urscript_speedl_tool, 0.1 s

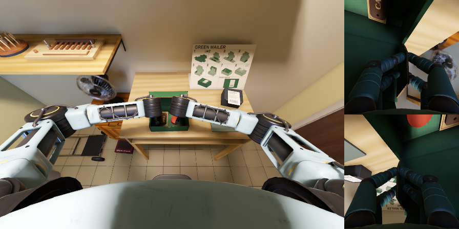R 73 510 384, 21 76 62, -94 -3 35, 0, tips 18 -12 130, 19 1 128, -19 8 130, -19 -7 126. L -116 510 383, -20 75 62, -94 3 -34, 0, tips 19 13 130, 19 0 128, -19 -9 129, -19 5 127. Base. Head 0 58. Camera 1524, 0 85 53, 100 0 0

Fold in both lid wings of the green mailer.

speedl(in_tool([0.073, -0.025, -0.010, -0.34, -0.87, 0.05]), a=5) # right
rq_move(255) # right
set_thumb([0.000, 0.000, 0.000]) # right
set_index([0.000, 0.000, 0.000]) # right
set_middle([0.000, 0.000, 0.000]) # right
set_ring([0.000, -0.014, 0.011]) # right
speedl(in_tool([0.073, 0.032, -0.006, 0.37, -0.75, -0.07]), a=5) # left
rq_move(255) # left
set_thumb([0.000, 0.000, 0.000]) # left
set_index([0.000, 0.000, 0.000]) # left
set_middle([0.000, 0.000, 0.000]) # left
set_ring([0.000, 0.000, 0.000]) # left
set_base([0.000, 0.000, 0.00])
set_head([0.00, 0.00])
